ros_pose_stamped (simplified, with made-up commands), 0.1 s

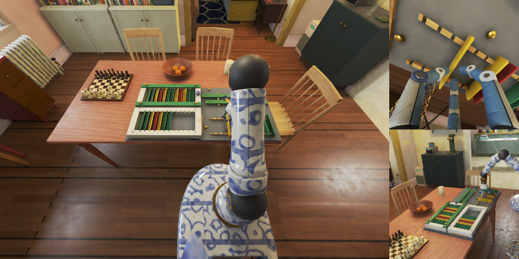R 523 -69 88, 0 0 -100, 0 -100 0, 22, tips 0 -19 147, 17 10 146, -16 10 146. Base. Head 0 57. Camera 10 151 782, 54 0 -84, 0 -100 0
pose: {position: {x: 0.5228, y: -0.0692, z: 0.0880}, orientation: {x: 1.000, y: -0.002, z: -0.001, w: 0.001}}
gripper: {position: 0.0217}
thumb: {thumb_x: 0.0000, thumb_y: -0.0188, thumb_z: 0.1466}
index: {index_x: 0.0166, index_y: 0.0099, index_z: 0.1464}
middle: {middle_x: -0.0158, middle_y: 0.0095, middle_z: 0.1465}
base: {forward: 0.0000, left: 0.0000, turn_left: 0.000}
head: {pan: -0.001, tilt: 1.001}

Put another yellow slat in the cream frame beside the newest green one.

pose: {position: {x: 0.5228, y: -0.0701, z: 0.0807}, orientation: {x: 1.000, y: -0.004, z: 0.000, w: 0.001}}
gripper: {position: 0.0215}
thumb: {thumb_x: 0.0000, thumb_y: -0.0185, thumb_z: 0.1468}
index: {index_x: 0.0162, index_y: 0.0101, index_z: 0.1457}
middle: {middle_x: -0.0162, middle_y: 0.0096, middle_z: 0.1466}
base: {forward: 0.0000, left: 0.0001, turn_left: 0.000}
head: {pan: -0.001, tilt: 1.000}
